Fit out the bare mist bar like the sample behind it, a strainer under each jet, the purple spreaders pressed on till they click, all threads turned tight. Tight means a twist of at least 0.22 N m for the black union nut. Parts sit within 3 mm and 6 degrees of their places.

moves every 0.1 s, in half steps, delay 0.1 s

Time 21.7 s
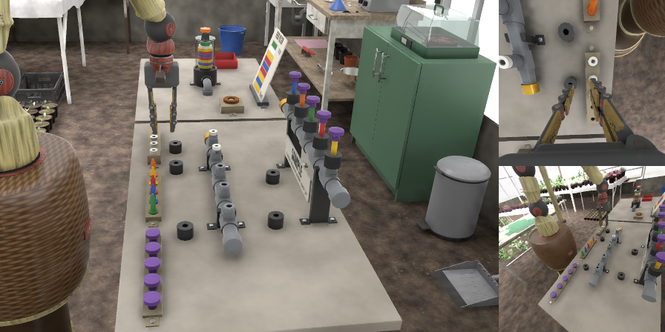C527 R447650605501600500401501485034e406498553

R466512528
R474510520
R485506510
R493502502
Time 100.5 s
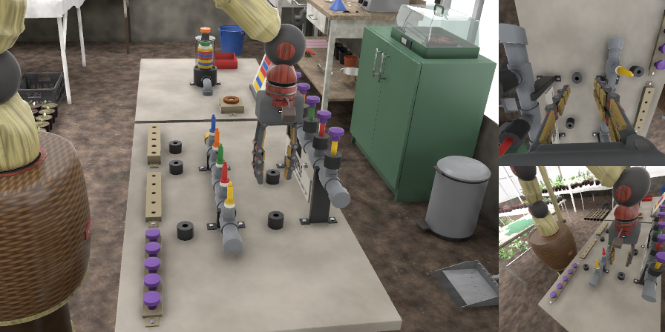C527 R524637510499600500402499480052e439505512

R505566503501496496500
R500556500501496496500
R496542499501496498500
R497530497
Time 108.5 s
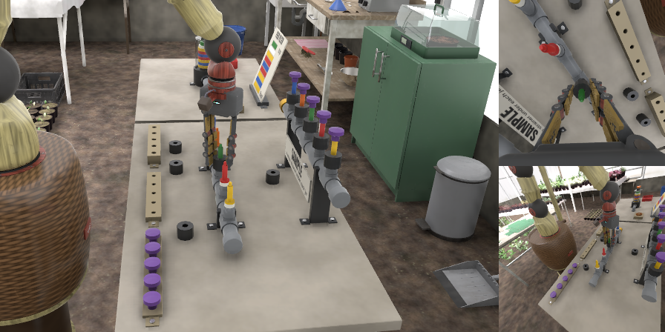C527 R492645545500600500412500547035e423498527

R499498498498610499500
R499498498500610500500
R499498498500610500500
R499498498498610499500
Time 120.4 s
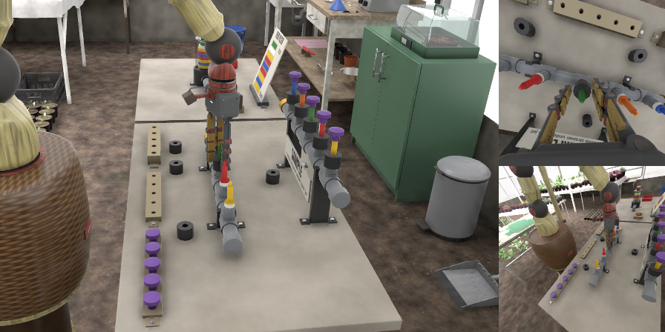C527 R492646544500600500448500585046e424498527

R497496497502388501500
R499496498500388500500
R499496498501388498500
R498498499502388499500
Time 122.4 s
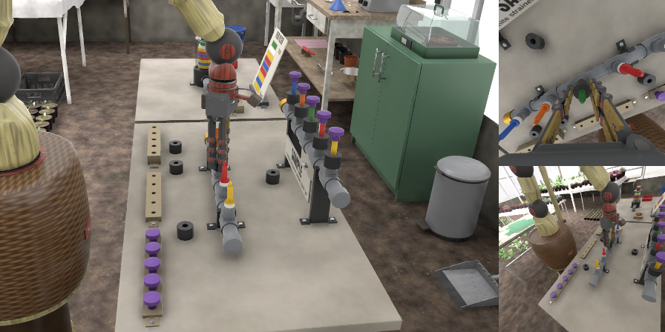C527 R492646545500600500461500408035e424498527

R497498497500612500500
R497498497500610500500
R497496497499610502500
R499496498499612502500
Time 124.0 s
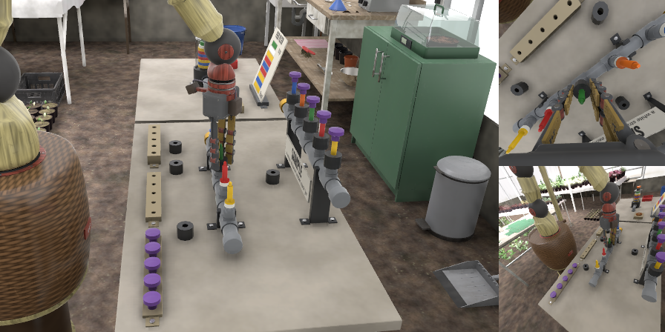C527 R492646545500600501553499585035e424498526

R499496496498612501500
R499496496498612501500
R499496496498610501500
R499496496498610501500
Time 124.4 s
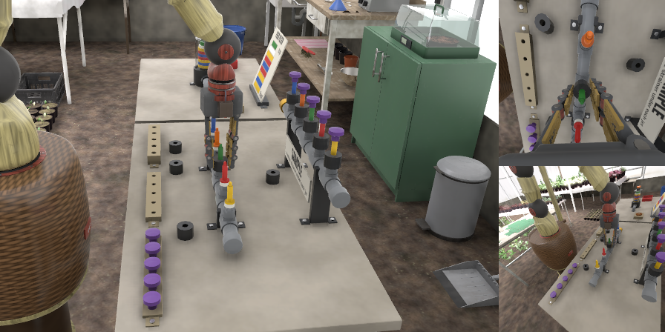C527 R492646545500600501598499518035e424498526

R497496495498612501500
R497496495498612501511
R497496495498610501500
R497496495499602502500
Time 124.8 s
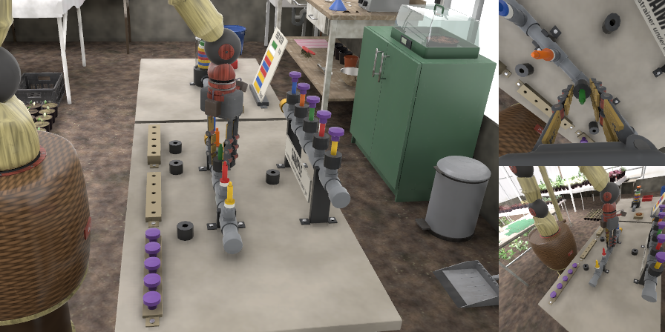C527 R492646545500600500580500440035e424499527

R497496495500566500500
hold
hold
hold
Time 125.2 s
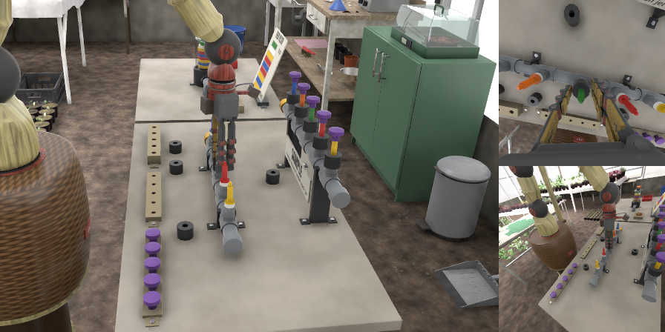C527 R492646544500600500542500409046e424498526

hold
hold
hold
R499496498500454500500
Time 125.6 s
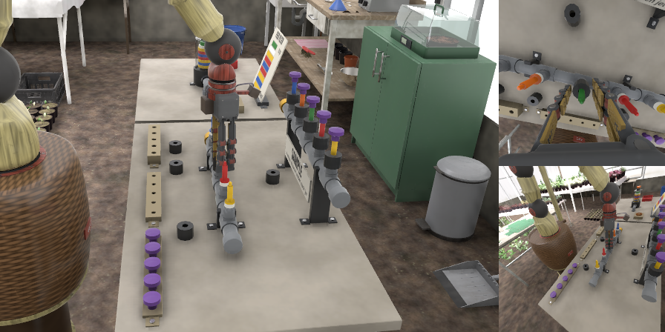C527 R492646545500600500542500409046e424499527

R499498498500408500500
R499498498500390500500
R497496497502388501500
R498496499502388501500
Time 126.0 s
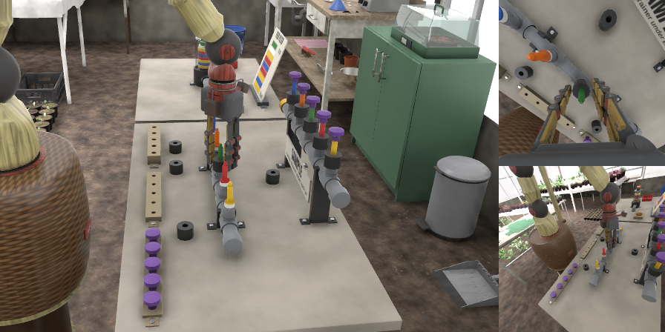C527 R492646544500600500588500453046e424499527

R499496498502388501500
R499498498500388500500
R499496498501388498500
R498496499502388501500
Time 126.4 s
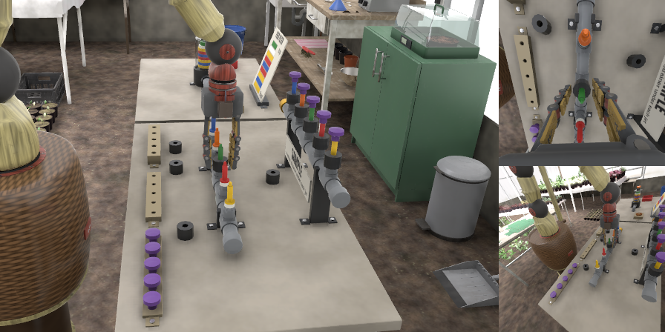C527 R492646544500600500594500533046e424499527

R497496497502388501500
R499498498502388501500
R499498498500388500500
R499496498500388500500
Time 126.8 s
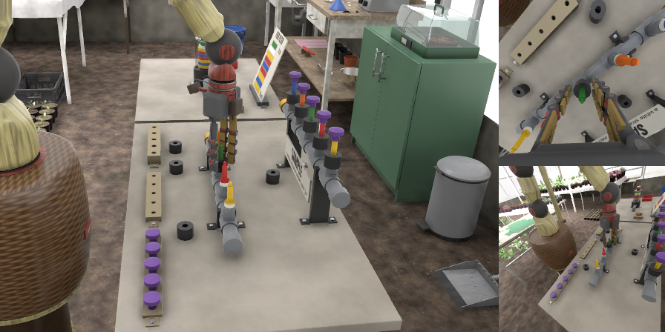C527 R492646544500600500539500592046e424499527

R498496499502390501482
R499496498502410499500
R499498498501434498500
R497496497500464500500
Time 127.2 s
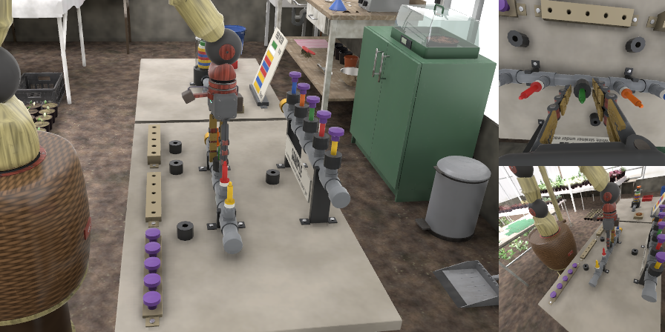C527 R492646544500600500468500595046e424499527

R496496499500486500500
hold
R499498498
hold
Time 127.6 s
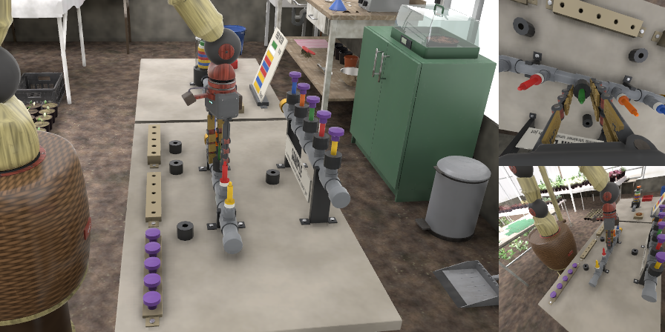C527 R492646545500600500457500590035e424499527

hold
R499498498500548500490
R499498498500594500500
R499498498500612500500
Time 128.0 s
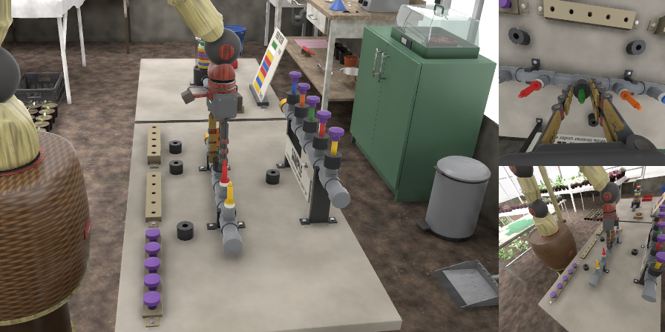C527 R492646545500600500480500598035e424499527

R499498496498612499500
R499498496498612501500
R499498496498608501500
R499498496498586499500
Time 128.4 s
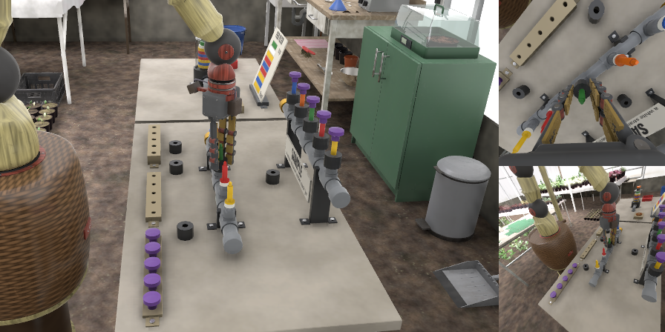C527 R492646545500600501558499581035e424499526

R499498496498562499500
R499498496498550501500
R499498496498548501500
R499498496498546501500
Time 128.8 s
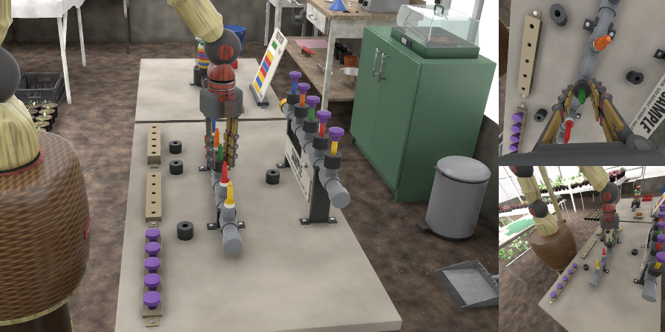C527 R492646545500600501589499546035e424499526

R499498496498546501500
R499498496498546501500
R499498496498546501500
R499498496498548501500
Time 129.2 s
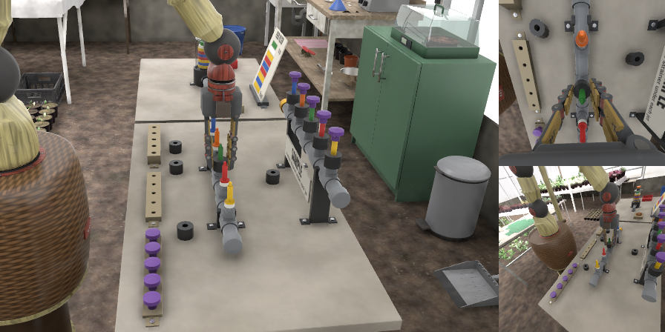C527 R492646545501600501599499514035e424499526

R499498496498548501500
R499498496499546502500
R499498496499546502500
R499496498500488500500
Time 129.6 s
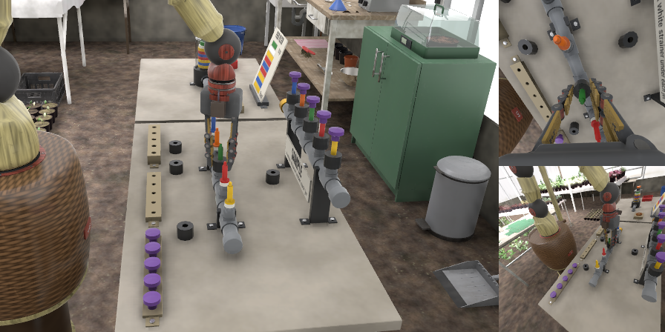C527 R492646545500600500598500480035e424499527

hold
hold
hold
hold
R498496499501516498500
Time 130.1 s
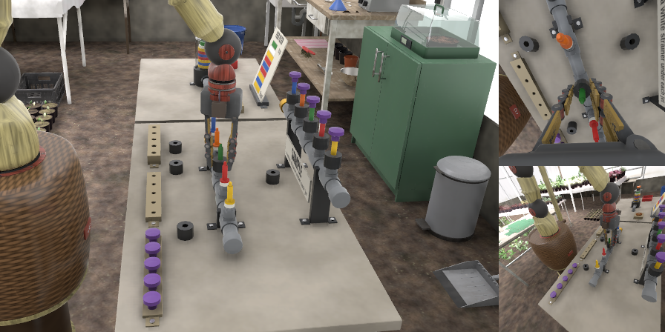C527 R492646545500600500599500489035e424499527

R498496499501532498500
R498496499501526498500
hold
R498496499500506500500
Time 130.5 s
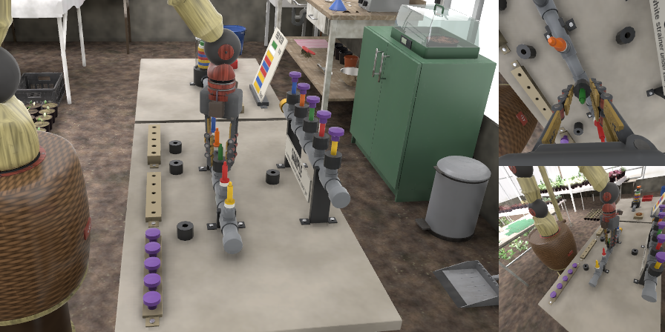C527 R492646545500600500597500476035e423499527

hold
hold
R498496499500502500517
hold
hold
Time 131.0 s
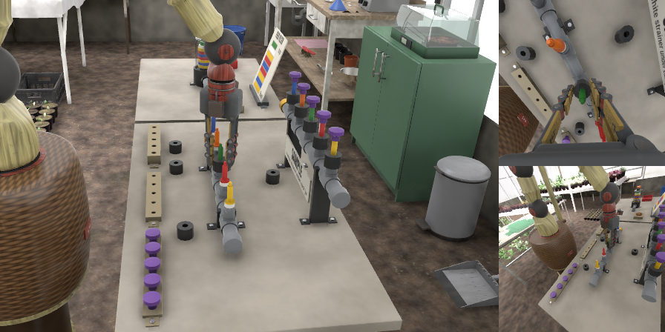C527 R492646545500600500597500474035e423499527

hold
hold
hold
hold
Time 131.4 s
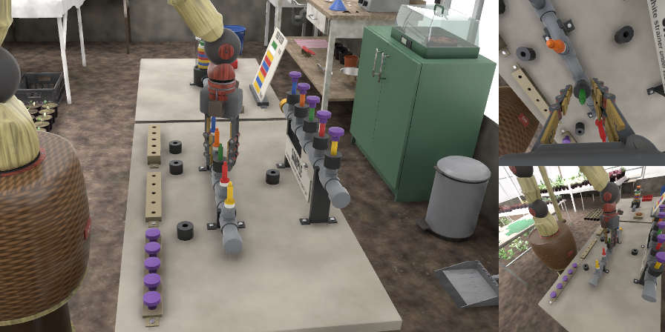C527 R492646545500600500596500473046e423499527

hold
hold
R499486498
R499474498500498500500
R499458498500484500500
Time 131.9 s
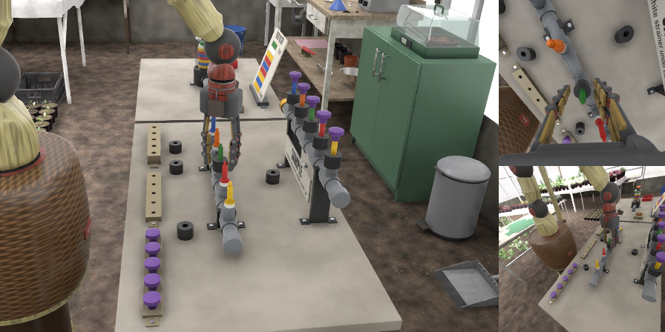C527 R492645545500600500596500473052e423498527

R499446498500468500500
R499434498500448500500
R493432502500432500500
R476446518502416501500
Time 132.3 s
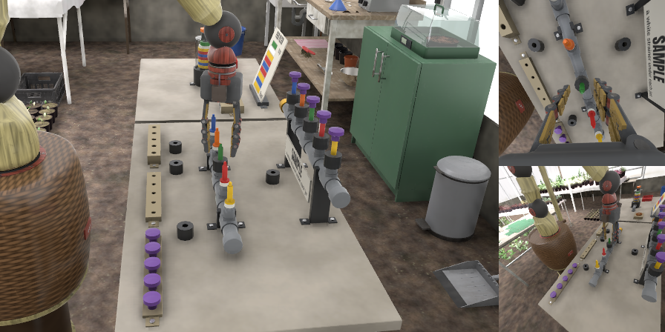C527 R492635545501600500600499496052e417494525

R457466538502404501500
R439486556500398500500
R428502566500396500500
R424514568502396501500
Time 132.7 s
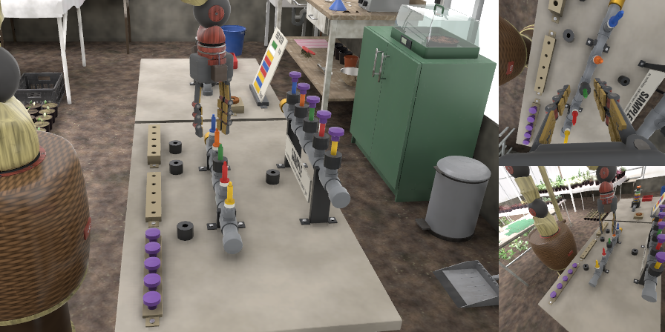C527 R484627552501600500580499560052e408490526

R424520567501398502500
R430536560501398502500
R440554554501398502500
R457570538502398501500
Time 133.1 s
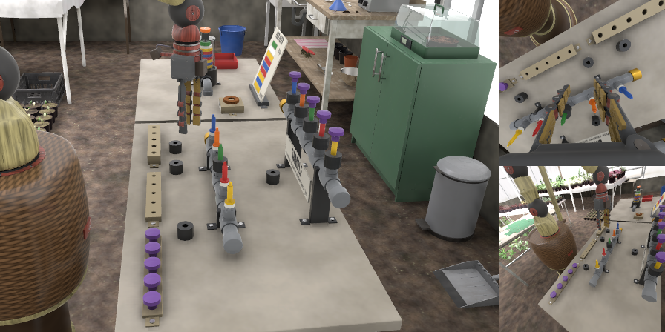C527 R468632567500600500516500599052e403489531

R473576522504400501500
R486570507503410503500
R494560500502424501500
R496546499502440499500
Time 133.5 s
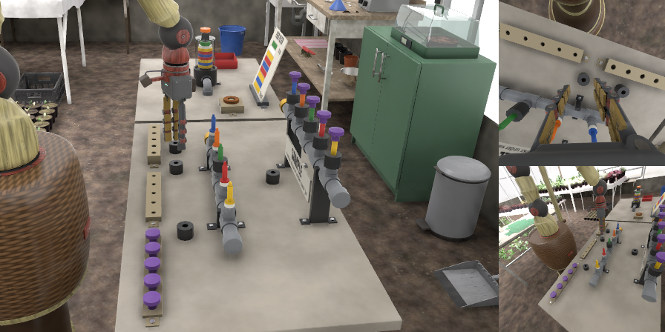C527 R462648573499600500446500584052e409495538

R496532499502456499500
R497518497500472500500
R499508498500486500500
hold
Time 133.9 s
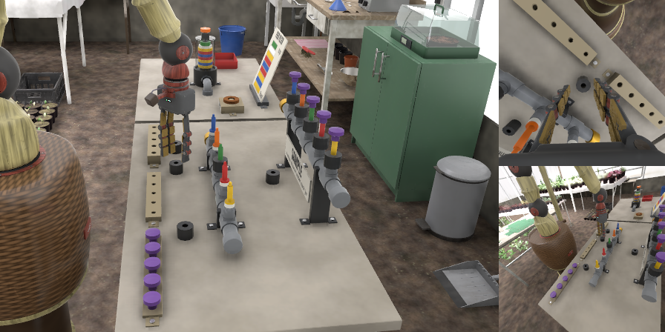C527 R462656573499600500421499561052e414499541

R499498498
hold
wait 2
R496504501
R493514502501500498500
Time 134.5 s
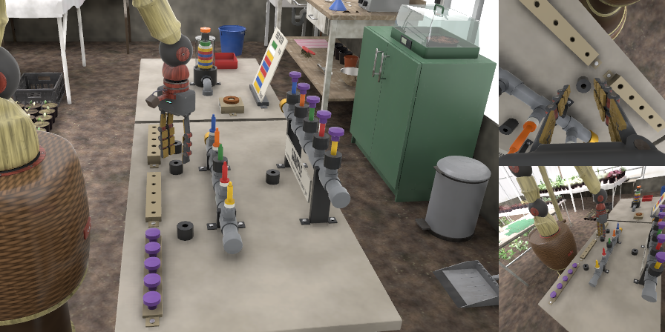C527 R462657573499600500420499559052e414500541

R495522503
R496526499
R499524498
R499516498500500500476
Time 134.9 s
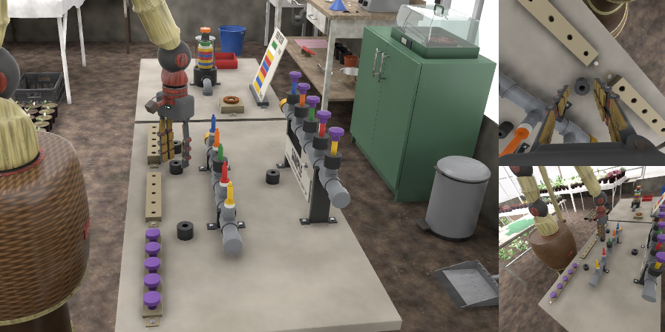C527 R461661574500600500419500559052e416502543

R499508498
R497504497
hold
hold
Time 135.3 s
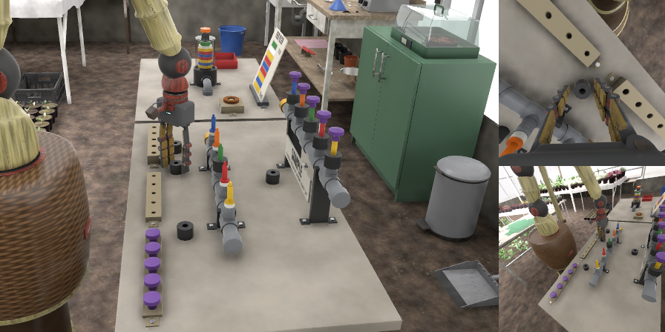C527 R461665574500600500419500559052e418504545

R498498499
hold
hold
hold
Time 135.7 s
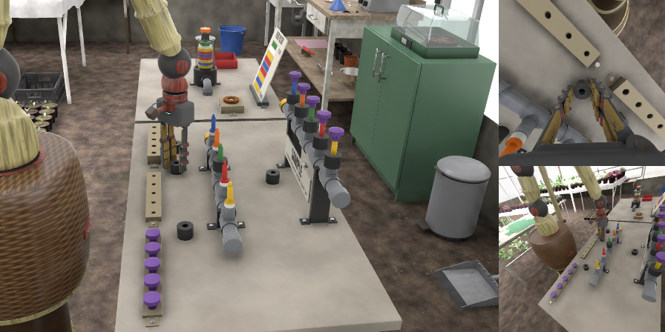C527 R461665574500600500419500559035e418504545

hold
R499498498500500500490
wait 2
R499490498
R499482498500498500500
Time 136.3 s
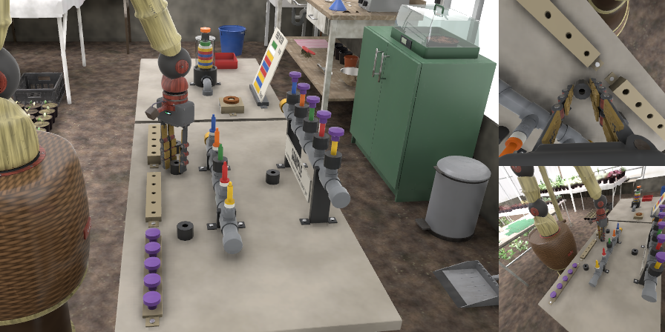C527 R461665574500600500419500559035e418504545

R499472498500486500500
R496464499500472500500
R498450499502454501500
R500436500502440501500
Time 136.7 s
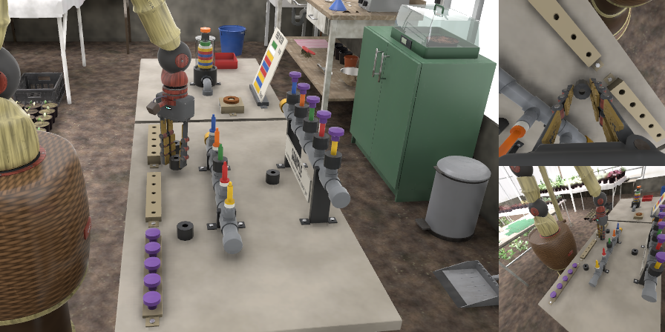C527 R461660574500600500414500550035e415501543

R502430501500426500500
R505426503500414500500
R512428509500408500500
R521430514500408500500
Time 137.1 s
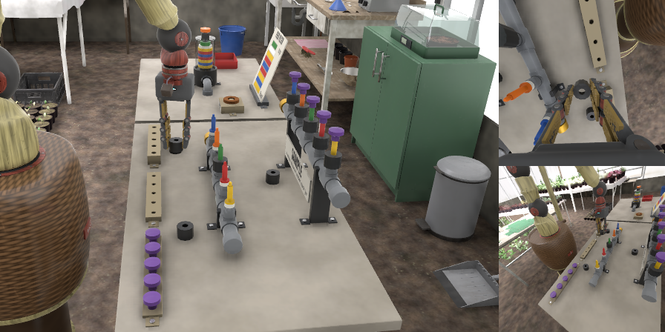C527 R462646574500600500400500499035e407494538

R530436520500410500500
R536442526499410502500
R543452534502408501500
R546460537502408501500
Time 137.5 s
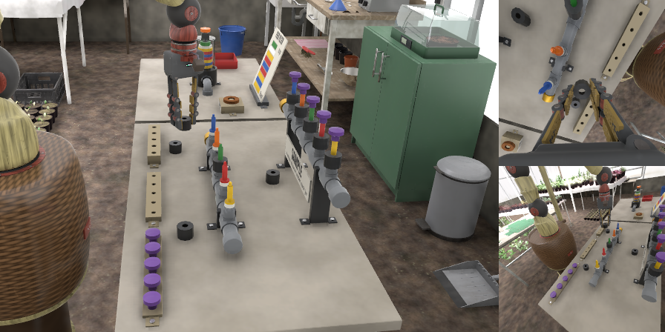C527 R468632579500600499423499437035e405491536

R544468535502410501500
R543472532502412499500
R536480528502420499500
R529488522501430498500
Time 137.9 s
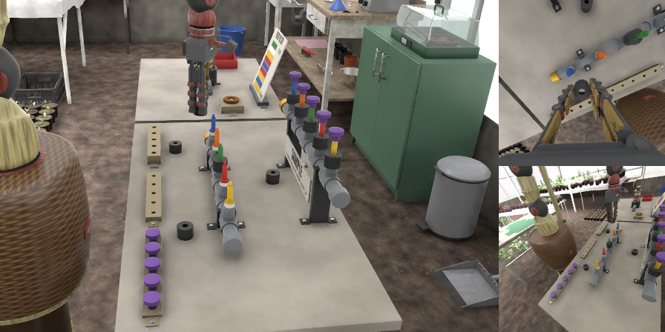C527 R478625587499600500479500402035e409492539

R523500516501446498500
R514508510502462501500
R505506503502476501500
R501502498500488500500
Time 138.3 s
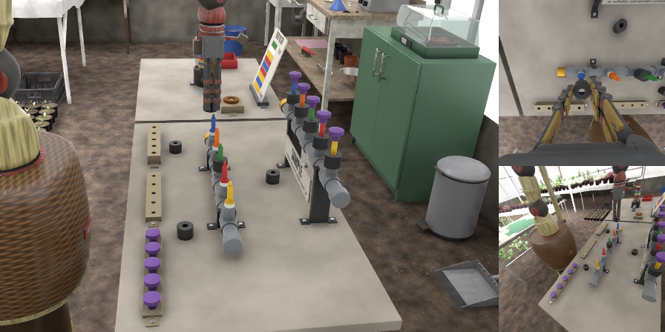C527 R483626592500600499521500402035e413495542

R497498497501496498500
hold
hold
hold
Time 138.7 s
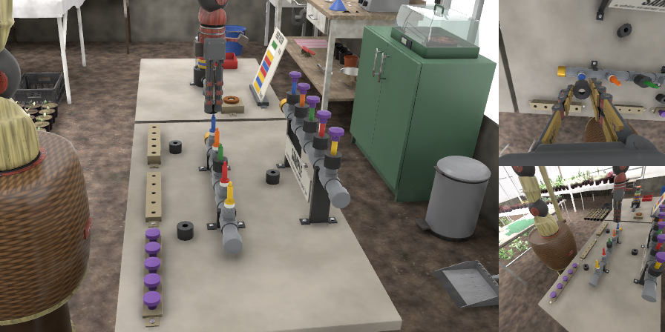C527 R483626592500600500526500403035e413495543

hold
R504498499
R506500500
R506504500
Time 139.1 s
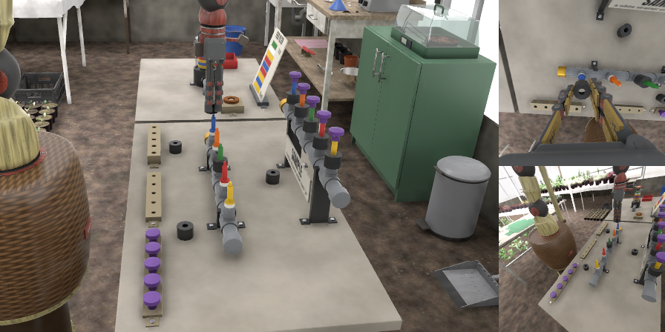C527 R484626592500600500526500403035e414495543

R504508499
R501518498
R499528498
R497532497
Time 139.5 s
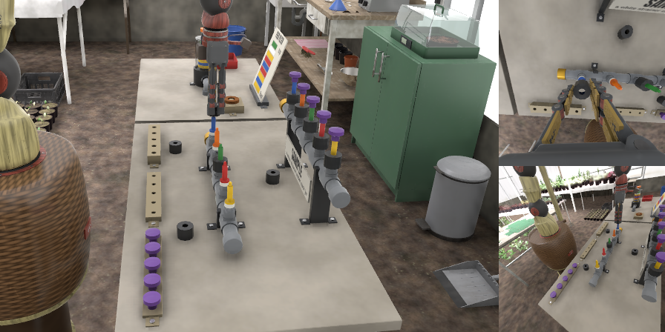C527 R485629592500600500526500403035e416496544

R498530499
R498530499
R497530497
R497528497
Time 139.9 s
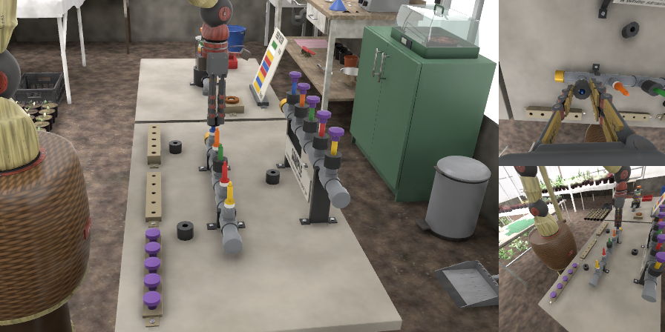C527 R485637592500600500526500403035e419499546

R497522497
R499516498
R499512498
R499510498
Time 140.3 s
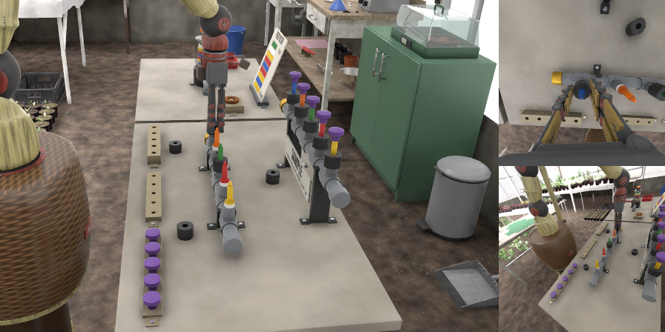C527 R485643592500600500526500403035e421502548

R497508497
hold
hold
R499498498500546500500
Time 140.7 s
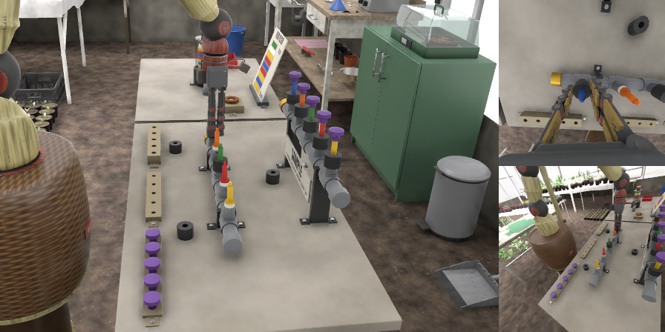C527 R485645592500600500526500403035e422503548

R499498498500592500500
R499498498498610499500
R499498498498610499500
R499498498498610499500
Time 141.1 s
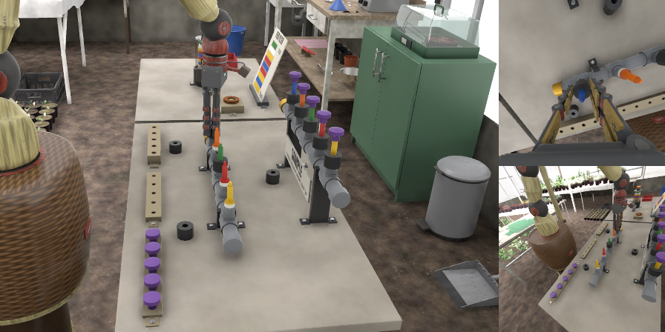C527 R485645592500600500473500404035e422503548

R498498499498610499500
R498498499498610499500
R498498499498610499500
R498498499498612501500
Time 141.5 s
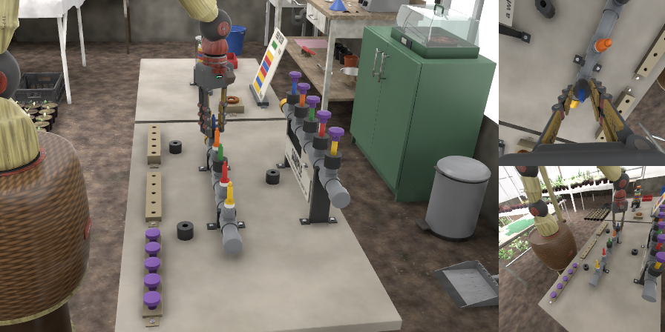C527 R485645592500600501411500454035e422503548

R500498500498612501500
R500498500500610500500
R500498500500610500500
R500498500500610500500
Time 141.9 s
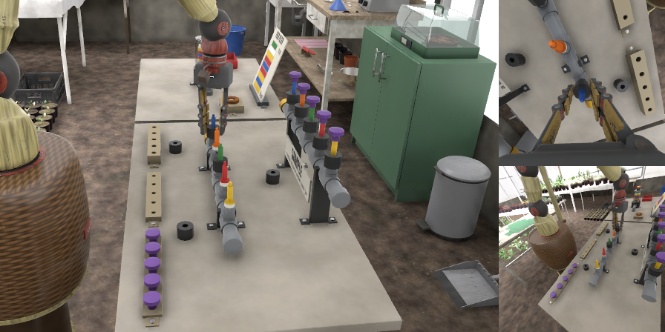C527 R485645592500600500406500533035e422503548

R500498500500610500500
R500498500500612500500
R500498500500612500500
R501498498498610499500
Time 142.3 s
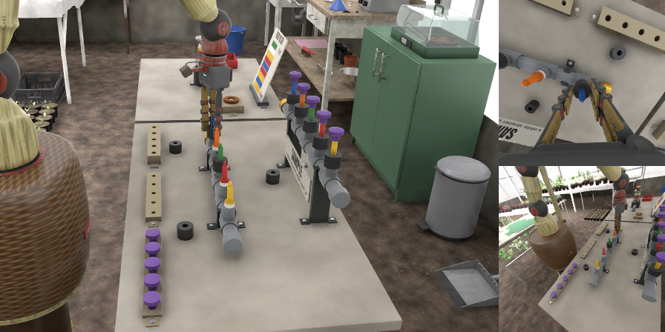C527 R485645592500600500460500592035e422503548

R502498499498610499500
R501498498498610499500
R501498498498610499500
R501498498498610499500
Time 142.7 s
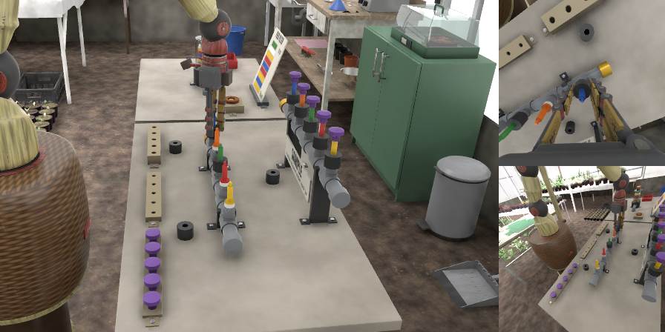C527 R485645592500600501540499592035e422503548

R501498498498612499500
R501498498498612499500
R501498496498610501500
R501498496498610501500
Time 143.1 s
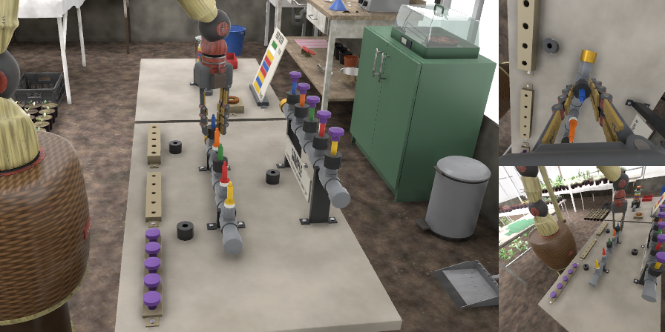C527 R485645592501600501594499533035e422503548

R501498496498610501511
R501498496498610501500
R499498496498602501500
R499498498499566502500
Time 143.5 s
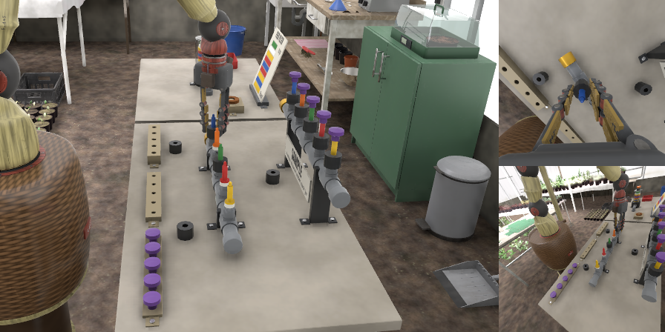C527 R485645592501600500589499454036e422503548

hold
R496494499500504500500
hold
R499496498
